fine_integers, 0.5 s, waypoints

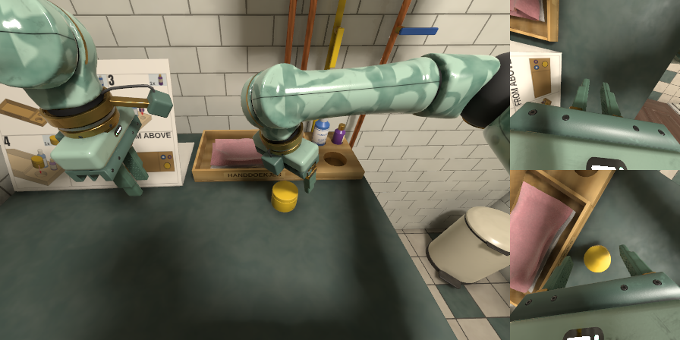R 518 -178 87, 18 -30 -94, -86 -52 0, 86. L 509 108 154, 11 -4 -99, -97 23 -11, 22. Base. Camera 226 -21 407, 70 -19 -69, -26 -97 0
51769,-17753,8741,25561,-14392,4568,8591,50867,10846,15380,-19088,24188,-1534,2206,0,0,0

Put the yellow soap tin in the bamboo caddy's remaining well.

51303,-17140,4054,25623,-14410,4521,8591,50850,10846,15393,-19088,24188,-1542,2206,4,3,3
